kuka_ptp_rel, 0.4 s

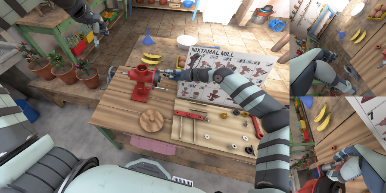R joints 84 33 94 78 34 -18 37, 613 12 167, 0 100 1, 50 0 -87, 31, tips 12 17 104, 20 61 105, 5 61 105, -8 34 55. L joints 149 42 51 84 68 -19 -50, 556 308 345, 0 0 -100, -100 0 0, 81, tips 13 10 103, 18 -89 104, 3 -89 105, -11 -90 102. Torso joints 685. Base. Camera 126 19 608, 56 13 -82, 23 -97 0

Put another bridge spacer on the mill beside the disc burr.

R: PTP_REL {A1 7.27, A2 10.09, A3 -3.46, A4 9.86, A5 10.95, A6 2.76, A7 4.94}
R: GRIP(31.4)
L: PTP_REL {A1 -0.02, A2 0.17, A3 -0.08, A4 -0.08, A5 -0.07, A6 -0.02, A7 -0.19}
